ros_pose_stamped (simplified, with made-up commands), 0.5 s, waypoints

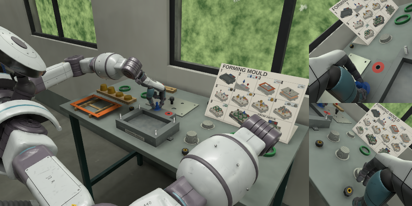R 653 -648 937, 0 0 -100, 86 51 0, 41, tips 21 27 153, 33 89 154, 9 89 154. L 761 -70 934, 2 0 -100, -95 32 -2, 6, tips 23 -40 153, 24 -75 155, 9 -56 78. Base. Camera 37 -964 1511, 56 70 -44, 78 -63 -3
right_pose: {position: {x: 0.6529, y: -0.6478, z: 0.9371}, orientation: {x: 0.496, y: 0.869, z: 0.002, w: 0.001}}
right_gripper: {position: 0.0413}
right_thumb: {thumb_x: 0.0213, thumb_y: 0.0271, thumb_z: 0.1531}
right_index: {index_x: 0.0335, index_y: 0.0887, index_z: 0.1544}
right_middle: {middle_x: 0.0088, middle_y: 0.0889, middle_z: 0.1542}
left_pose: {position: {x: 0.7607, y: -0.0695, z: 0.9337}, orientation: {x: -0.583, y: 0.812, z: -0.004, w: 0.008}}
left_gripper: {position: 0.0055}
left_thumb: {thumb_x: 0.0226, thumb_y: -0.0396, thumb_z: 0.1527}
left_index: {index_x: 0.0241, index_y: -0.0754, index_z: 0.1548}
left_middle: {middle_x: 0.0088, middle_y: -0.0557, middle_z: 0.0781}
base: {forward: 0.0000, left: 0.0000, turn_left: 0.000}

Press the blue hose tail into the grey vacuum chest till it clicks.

right_pose: {position: {x: 0.6528, y: -0.6478, z: 0.9372}, orientation: {x: 0.496, y: 0.869, z: 0.002, w: 0.001}}
right_gripper: {position: 0.0418}
right_thumb: {thumb_x: 0.0214, thumb_y: 0.0267, thumb_z: 0.1531}
right_index: {index_x: 0.0336, index_y: 0.0890, index_z: 0.1545}
right_middle: {middle_x: 0.0087, middle_y: 0.0891, middle_z: 0.1543}
left_pose: {position: {x: 0.7615, y: -0.0699, z: 0.9306}, orientation: {x: -0.583, y: 0.812, z: -0.006, w: 0.009}}
left_gripper: {position: 0.0000}
left_thumb: {thumb_x: 0.0274, thumb_y: -0.0737, thumb_z: 0.1387}
left_index: {index_x: 0.0301, index_y: -0.0405, index_z: 0.1388}
left_middle: {middle_x: 0.0088, middle_y: -0.0557, middle_z: 0.0780}
